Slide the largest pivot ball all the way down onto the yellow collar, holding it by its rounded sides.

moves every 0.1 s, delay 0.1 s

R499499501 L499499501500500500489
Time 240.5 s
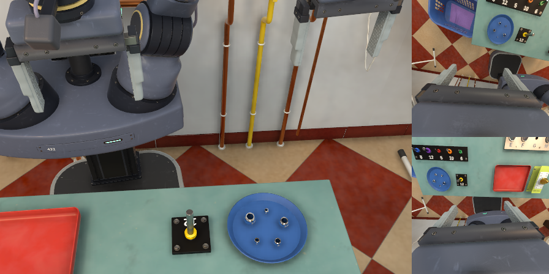C547 R467587344500600500402500481110e408551391 L551592373500600500402500481110e510545440

L496503498498500500500
L492510494494501499478
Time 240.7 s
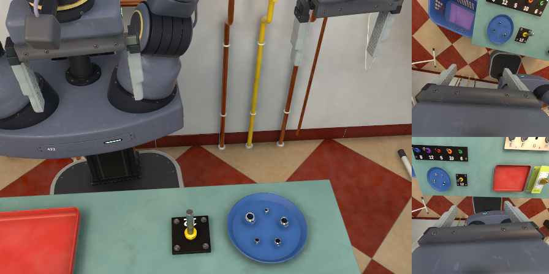C547 R467586344500600500402500481110e409551391 L550592373500600499402500481110e510545440

L487519489492501498500
L482526485491501498467
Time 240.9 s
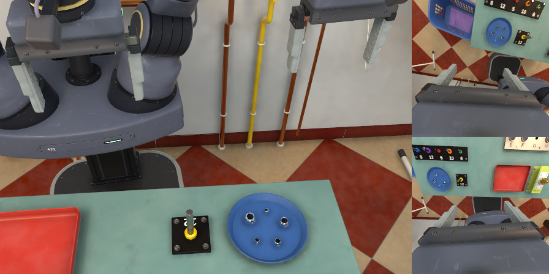C547 R467586344500600500402500481110e409551391 L548596371501600493402500482099e509545443

L478532480491501499500
L476536478491501499482
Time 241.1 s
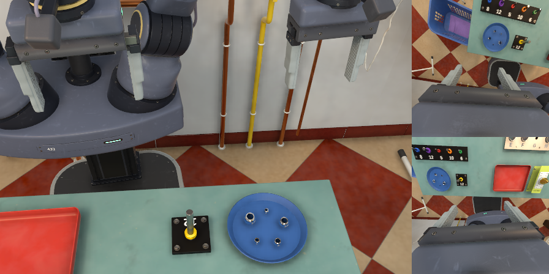C547 R467586344500600500402500481110e409551391 L544603367502599487401500483077e508544445

L475539477491501498500
L475538478491501498489
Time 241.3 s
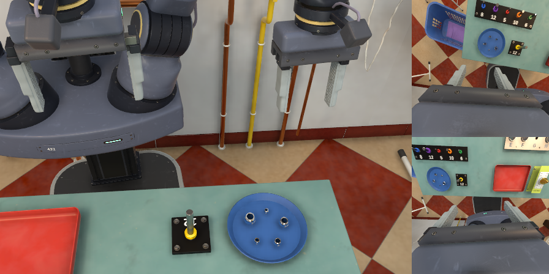C547 R467587344500600500402500481110e409551391 L539612362503598481401500484066e508544445

L474539478491502499500
L475540479490502499490
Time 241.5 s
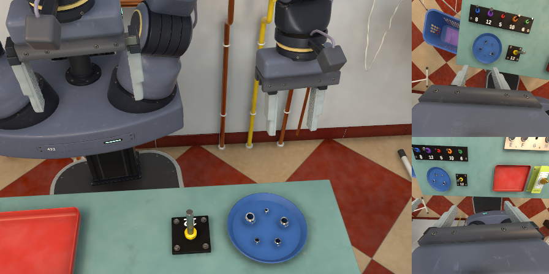C547 R467586344500600500402500481110e409551391 L533620357503597475401500485055e508544444

L478541481491501499500
L480544482491501498489
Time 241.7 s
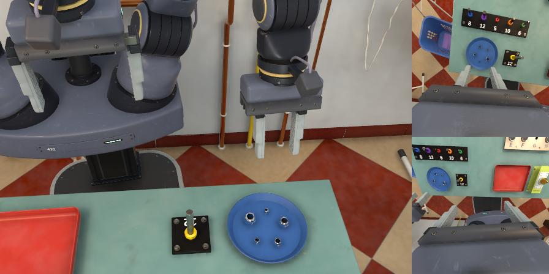C547 R467586344500600500402500481110e409551391 L529629352504595468401499486045e509545442

L484544485491501498500
L487544488491501499500
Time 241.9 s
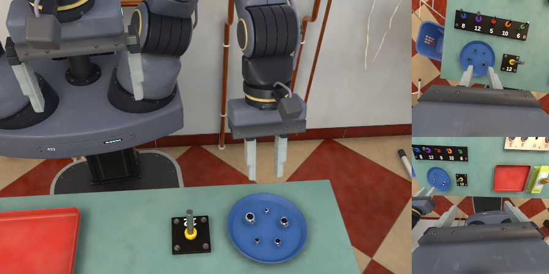C547 R467587344500600500402500481110e409551391 L525639349505593462401500487034e510545438

L492538492491501499500
L496531496491501498500
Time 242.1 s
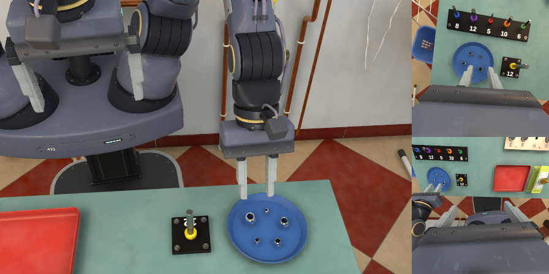C547 R467587344500600500402500481110e409551391 L523649346505589455401500488034e512546433

L498522499493501498500
L499514500496501499500
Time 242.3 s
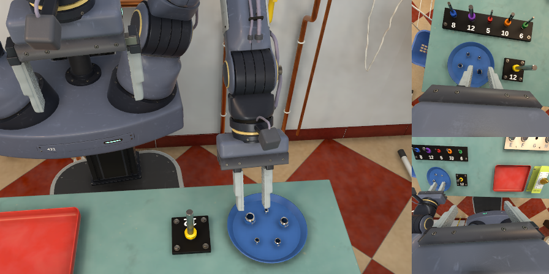C547 R467587344500600500402500481110e409551391 L523653346506587452401500488034e512547431

L499507500498500500500
L499503500
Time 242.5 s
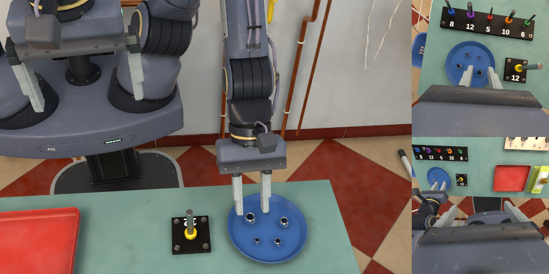C547 R467586344500600500402500481110e409551391 L523655346506587450401500488034e513547429

hold
hold
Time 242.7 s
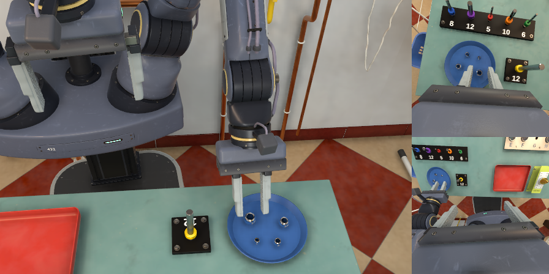C547 R467586344500600500402500481110e409551391 L523655346506587450401500488034e513547429

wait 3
L499498501
hold
hold
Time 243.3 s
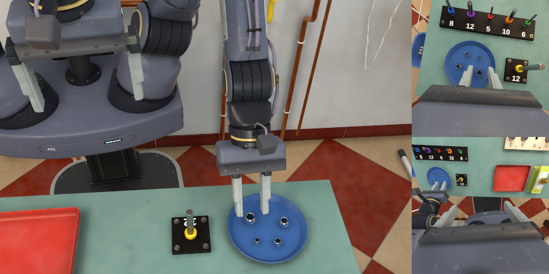C547 R467586344500600500402500481110e409551391 L523655346506587450401500488034e513547429

L499500501
L499505501
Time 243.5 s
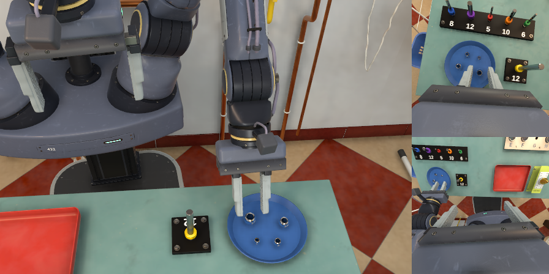C547 R467586344500600500402500481110e409551391 L523655346506587450401500488034e513547429

L499512501
L499516501
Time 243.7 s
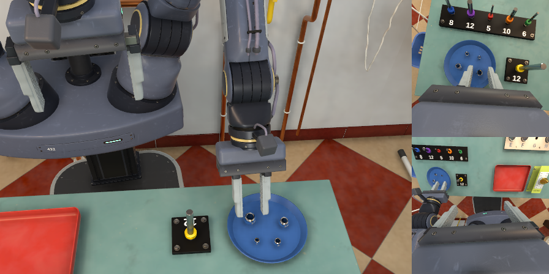C547 R467586344500600500402500481110e409551391 L523657346506587450401500488034e513548427

L499515501
L499511501
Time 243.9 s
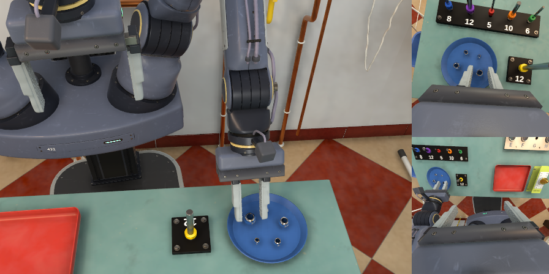C547 R467587344500600500402500481110e409551391 L523661346506587450401500488034e514549424

L499507501
hold
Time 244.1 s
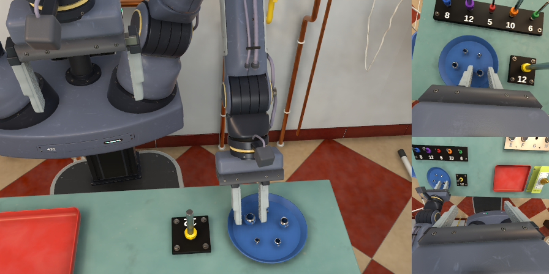C547 R467587344500600500402500481110e409551391 L523663346506587450401500488034e514549422

hold
hold
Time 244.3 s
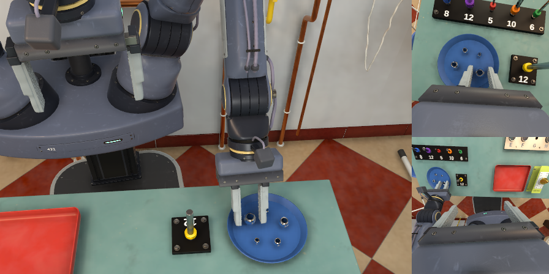C547 R467586344500600500402500481110e409551391 L523663346506587450401500488034e514549422

L499499501500501500476
hold
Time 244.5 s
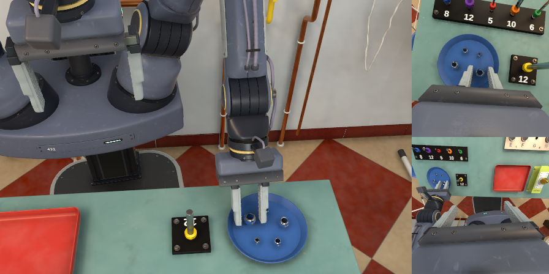C547 R467586344500600500402500481110e409551391 L523663346506587450401500489034e514550422

hold
hold
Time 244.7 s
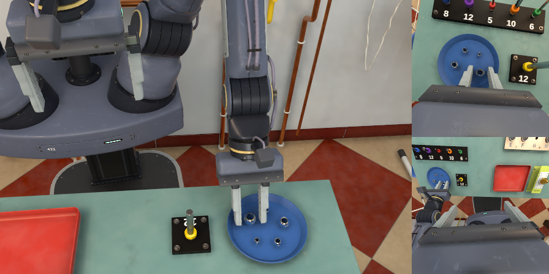C547 R467586344500600500402500481110e409551391 L523663346505587450401500489032e515550423

hold
hold
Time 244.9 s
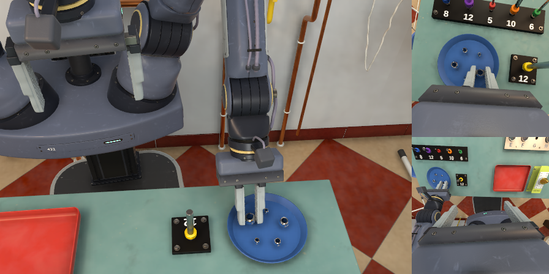C547 R467586344500600500402500481110e409551391 L523663346505587450401500489020e515550423

hold
hold
L499491500
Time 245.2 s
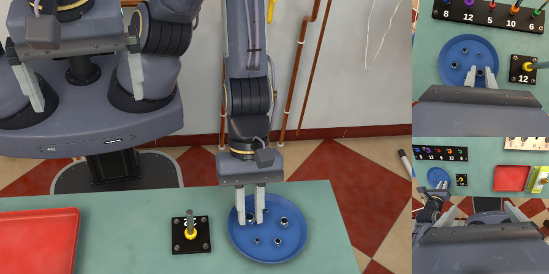C547 R467586344500600500402500481110e409551391 L523663346505587450401500489020e515550423

L499482500
L499472501
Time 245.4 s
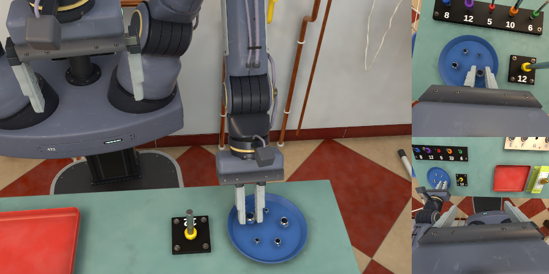C547 R467587344500600500402500481110e409551391 L523658346505587450401500489020e514549425

L498465501
L494457499
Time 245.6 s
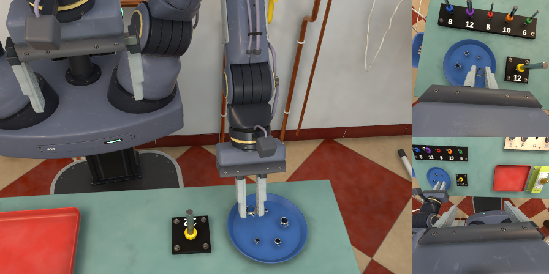C547 R467586344500600500402500481110e409551391 L523653346506587450401500489020e513547431

L488451496
L477455493
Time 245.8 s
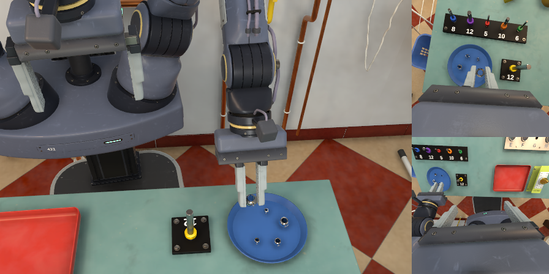C547 R467586344500600500402500481110e409551391 L521643346505587450401500489020e510545438

L466465490
L458480487
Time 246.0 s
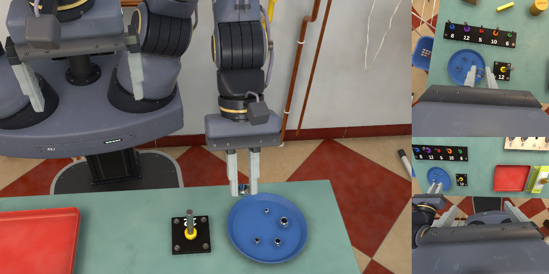C547 R467586344500600500402500481110e409551391 L514635344505587450401500489020e509545440

L456492486
L461500488500500500500
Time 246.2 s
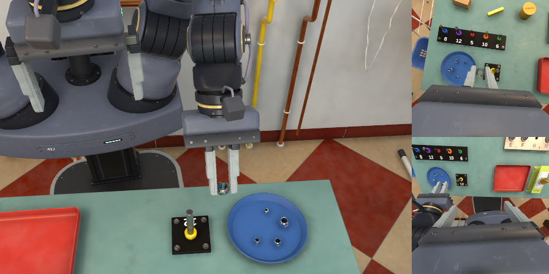C547 R467587344500600500402500481110e409551391 L505633340506587450401500489020e508544438

L470504491
L481507495
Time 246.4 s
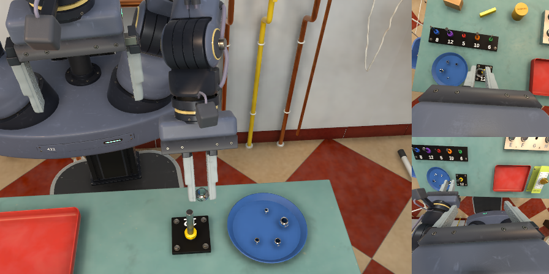C547 R467587344500600500402500481110e409551391 L499634338506587451401500489020e508545434

L490508498
hold
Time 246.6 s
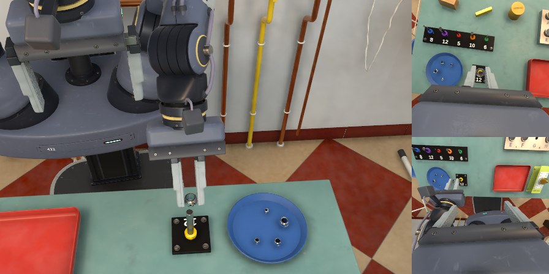C547 R467587344500600500402500481110e409551391 L497636338506587451401500489020e508545432

L499501501
hold
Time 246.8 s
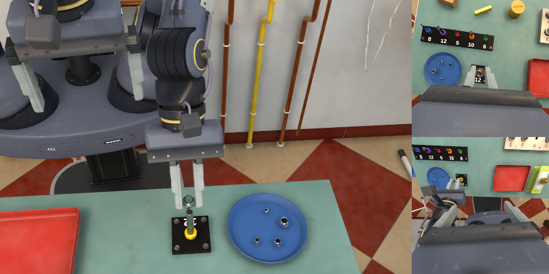C547 R467586344500600500402500481110e409551391 L496636338506587451401500489020e508545432

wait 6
L499502501
L498505502
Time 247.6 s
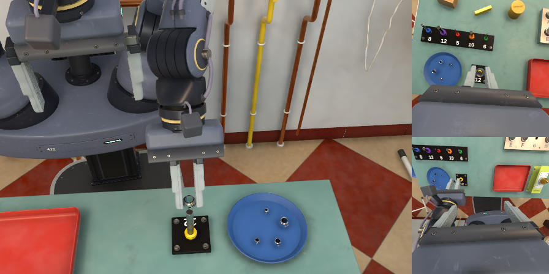C547 R467586344500600500402500481110e409551391 L496636338506587450401500489020e508545432

L498507502
L499508502
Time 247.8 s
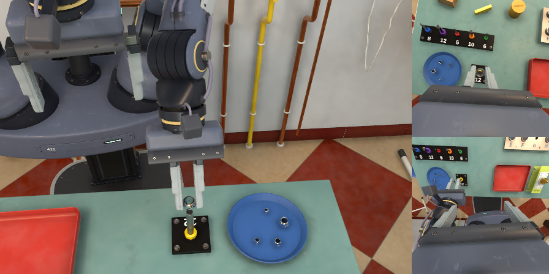C547 R467586344500600500402500481110e409551391 L496638338506587450401500489020e508545431

L500508501
L499507501
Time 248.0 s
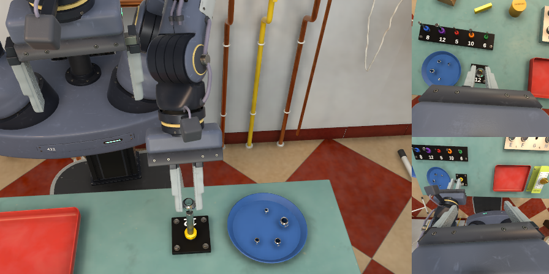C547 R467586344500600500402500481110e409551391 L496640338506587451401500489020e508545430

L499504501
L499502501
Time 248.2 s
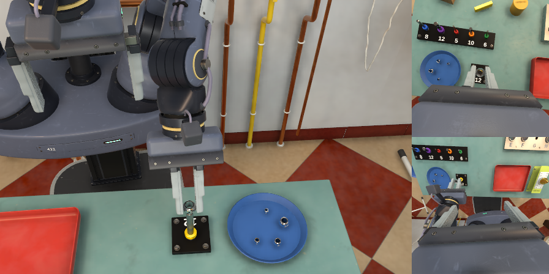C547 R467587344500600500402500481110e409551391 L496641338506587451401500489020e507545429

L499502500
L499503500
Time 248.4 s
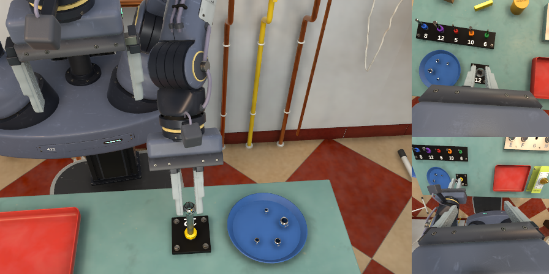C547 R467586344500600500402500481110e409551391 L496642338506587451401500489020e507545429

L499503501
L499504501
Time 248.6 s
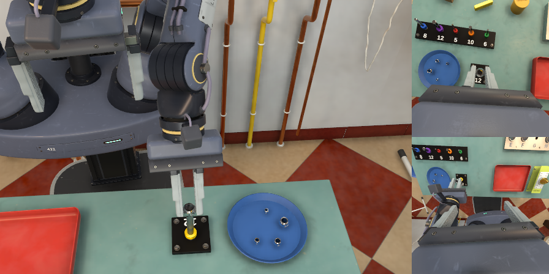C547 R467586344500600500402500481110e409551391 L496642338506587450401500489020e507545429

L499507501
L499507501
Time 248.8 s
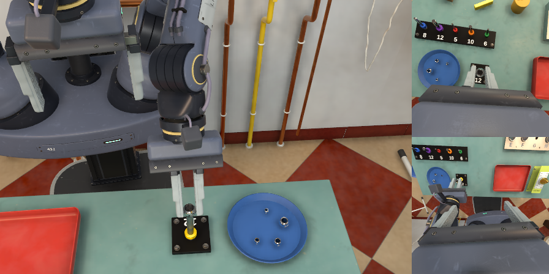C547 R467586344500600500402500481110e409551391 L496644338506587451401500489020e507545427

L499509500
L499512500
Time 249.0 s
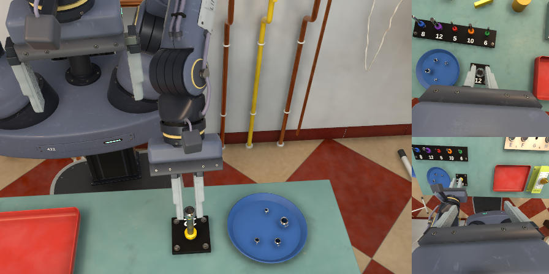C547 R467587344500600500402500481110e409551391 L496646338506587451401500489020e507546426

L499515500
L499517500
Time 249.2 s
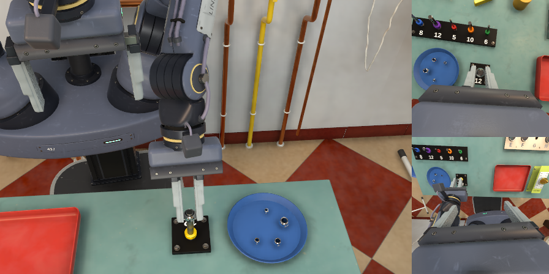C547 R467586344500600500402500481110e409551391 L496649338506587450401500489020e507546424

L499517500
L499516500
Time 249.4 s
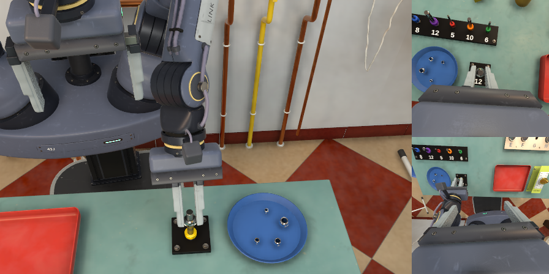C547 R467586344500600500402500481110e409551391 L496653338506587451401500489020e506547420

L499512500
L499509501
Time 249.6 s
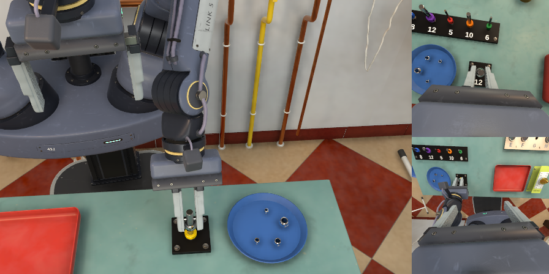C547 R467586344500600500402500481110e409551391 L496656338506587451401500489020e505547418

L499506500
L499504500
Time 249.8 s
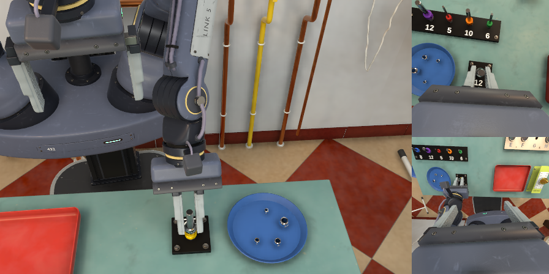C547 R467587344500600500402500481110e409551391 L496658338506587450401500489020e504547416

L499501500
hold
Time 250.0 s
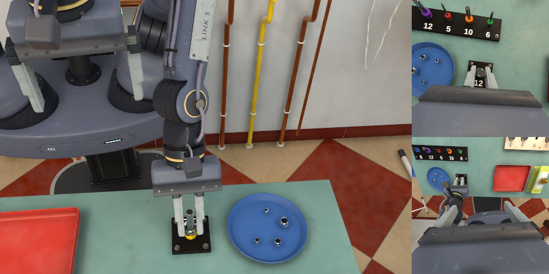C547 R467586344500600500402500481110e409551391 L496658338506587451401500489020e504547416

hold
L499500500500500500522
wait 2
